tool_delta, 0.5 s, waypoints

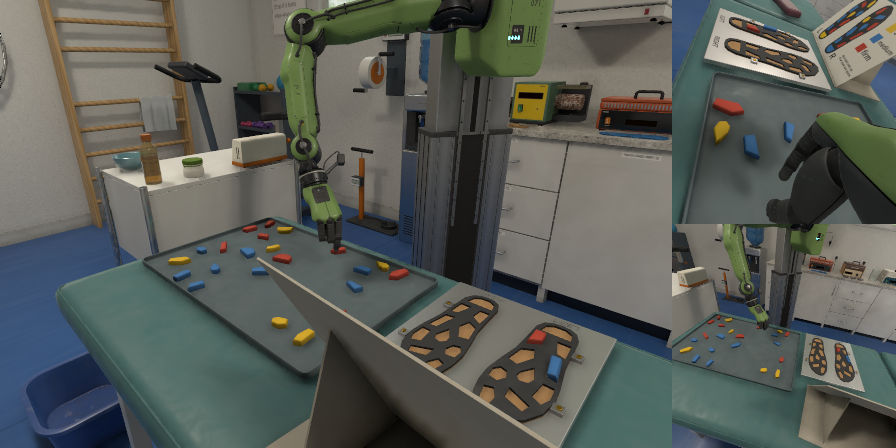R -12 386 880, 8 99 14, 29 11 -95, 12, tips 15 27 124, 15 66 125, 6 43 74, -10 40 66. Base. Camera 452, -1 36 93, 100 2 0

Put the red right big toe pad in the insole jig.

R500501500500500500501t500500500i500500500m500500500r500500500 B483501447
